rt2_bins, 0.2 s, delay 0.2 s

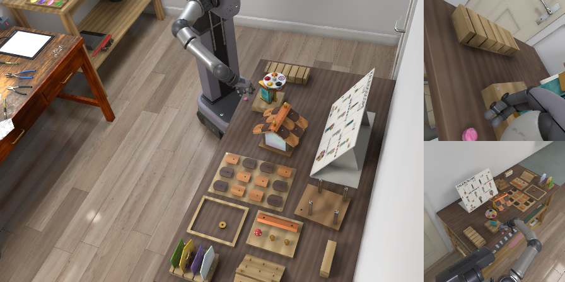R 546 -289 44, 0 0 -100, 50 87 0, 28, tips 12 19 105, 20 60 106, 5 60 105, -8 34 55. Base. Camera 1750 -1174 1527, -56 30 -77, 61 78 -13

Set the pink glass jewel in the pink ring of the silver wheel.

0 128 127 119 128 128 128 167 128 128 128 128 128 128 128 128 128 128 128 128 128 128 128
